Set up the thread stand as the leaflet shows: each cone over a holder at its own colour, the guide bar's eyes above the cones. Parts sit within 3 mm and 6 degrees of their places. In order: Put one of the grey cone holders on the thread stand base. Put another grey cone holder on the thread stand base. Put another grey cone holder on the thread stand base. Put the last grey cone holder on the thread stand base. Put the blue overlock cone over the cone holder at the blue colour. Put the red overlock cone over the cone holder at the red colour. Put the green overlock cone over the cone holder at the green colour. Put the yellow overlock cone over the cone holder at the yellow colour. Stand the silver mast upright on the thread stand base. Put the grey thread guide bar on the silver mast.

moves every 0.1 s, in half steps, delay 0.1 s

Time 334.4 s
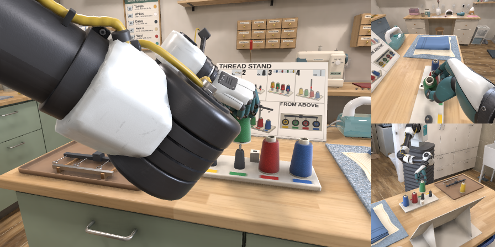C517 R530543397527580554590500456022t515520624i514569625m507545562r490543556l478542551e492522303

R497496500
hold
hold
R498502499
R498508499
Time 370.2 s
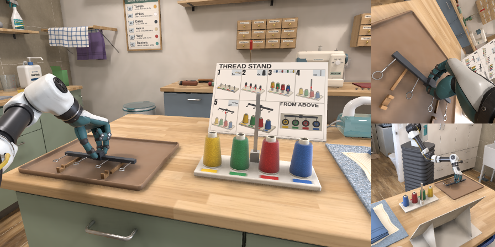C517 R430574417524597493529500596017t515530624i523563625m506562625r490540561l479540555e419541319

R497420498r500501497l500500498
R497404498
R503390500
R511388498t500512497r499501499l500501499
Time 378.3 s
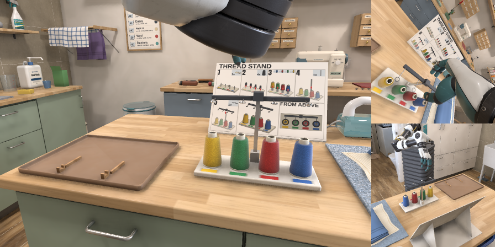C517 R528510402523597493527500596053t515513625i524580625m506581625r490541566l479539559e506492307

hold
hold
hold
hold
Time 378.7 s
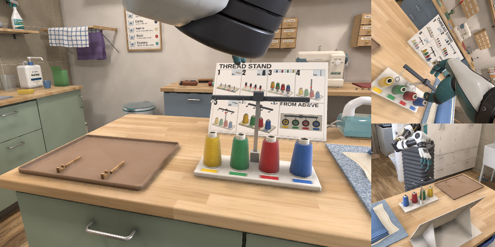C517 R528510402523597493527500596053t515513625i524580625m506581625r490541566l479539559e506492307

hold
hold
hold
hold
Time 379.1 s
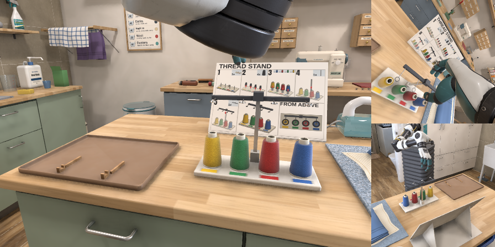C517 R528510402523597493527500596053t515513625i524580625m506581625r490541566l479539559e506492307

done
